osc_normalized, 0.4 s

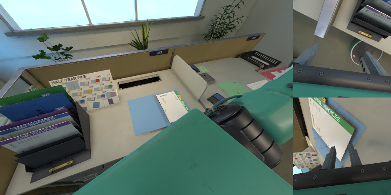R 210 -560 76, 73 22 -65, -62 -19 -76, 30. L 480 536 434, 0 0 -100, 0 -100 0, 110. Base. Head -34 50. Camera 116 -45 720, 53 -36 -77, -56 -83 0

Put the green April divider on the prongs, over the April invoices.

[-0.009, 0.001, 0.031, 0.000, 0.000, 0.000, 0.45, 0.003, 0.004, -0.003, 0.000, 0.000, 0.000, -1.00, 0.000, 0.000, 0.000, 0.000, 0.000]
